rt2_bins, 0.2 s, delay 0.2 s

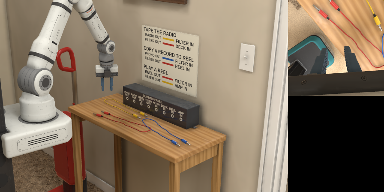R 503 175 186, 4 9 -99, 89 -46 0, 32. Camera -571 -1616 879, 56 76 -33, 81 -59 0

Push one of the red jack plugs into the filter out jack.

0 136 141 111 131 128 157 181
